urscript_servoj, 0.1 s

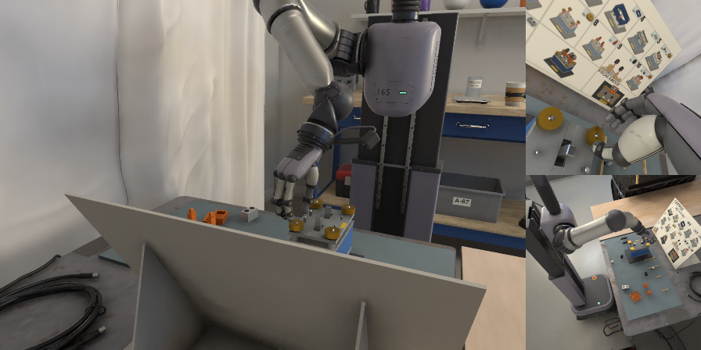R joints 119 18 37 103 68 53 -64, 543 -77 890, 0 0 -100, 93 -38 0, 27, tips 13 20 104, 20 60 105, 6 60 105, -8 34 55. Torso joints 774. Base. Camera 1098 141 1146, -85 -43 -31, -45 89 0
servoj([2.0841, 0.3121, 0.6443, 1.7966, 1.1788, 0.9187, -1.1212])
rq_move(168)
set_thumb([0.013, 0.020, 0.104])
set_index([0.020, 0.060, 0.105])
set_middle([0.006, 0.060, 0.105])
set_ring([-0.008, 0.034, 0.055])
set_torso([0.774])
set_base([0.000, 0.000, 0.0000])

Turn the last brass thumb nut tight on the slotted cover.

servoj([2.1374, 0.4349, 0.5458, 1.8481, 0.9871, 0.5120, -1.5176])
rq_move(169)
set_ring([-0.009, 0.034, 0.055])
set_base([0.000, 0.000, -0.0002])
